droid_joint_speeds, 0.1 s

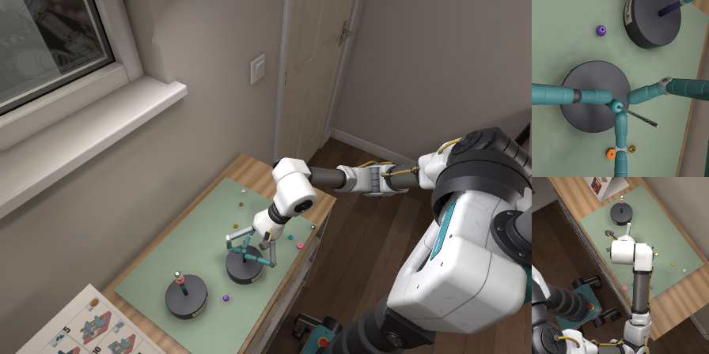R joints 25 27 -43 122 -143 87 -113, 426 59 954, 34 39 -86, 94 -23 26, 20, tips 0 -17 167, 13 8 166, -14 9 167. Torso joints 488. Camera 155 366 1763, 35 -56 -75, -82 -57 4

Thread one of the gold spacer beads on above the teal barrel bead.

[0.00, 0.00, 0.00, 0.00, 0.00, 0.00, 0.00, 0.87, 0.000, 0.000, 0.000, 0.000, 0.000, 0.000, -0.010, 0.001, 0.001, 0.000]
